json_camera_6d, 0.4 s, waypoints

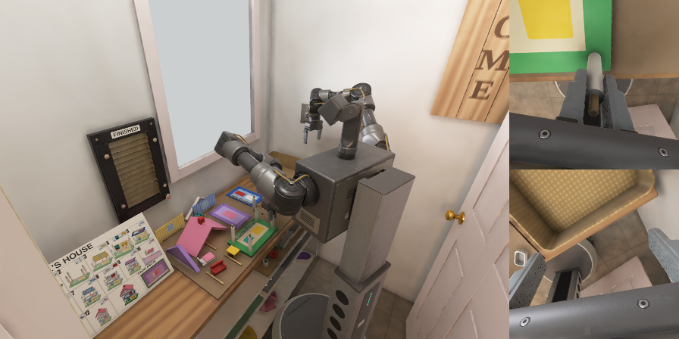R 366 -190 1558, 1 88 48, 82 -28 49, 110. L 93 245 1267, 2 88 47, 78 -31 54, 17. Base. Camera 924, -1 -88 -48
{"right": {"position": [0.366, -0.190, 1.558], "rotation": [-0.567, -0.389, 0.726, 0.824, -0.279, 0.494], "gripper": 0.110}, "left": {"position": [0.093, 0.245, 1.267], "rotation": [-0.625, -0.359, 0.693, 0.780, -0.310, 0.544], "gripper": 0.017}, "base": [0.000, 0.000, 0.000]}

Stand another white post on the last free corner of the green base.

{"right": {"position": [0.366, -0.190, 1.558], "rotation": [-0.567, -0.389, 0.726, 0.824, -0.279, 0.494], "gripper": 0.110}, "left": {"position": [0.093, 0.248, 1.269], "rotation": [-0.626, -0.360, 0.692, 0.780, -0.310, 0.544], "gripper": 0.009}, "base": [0.000, 0.000, 0.000]}
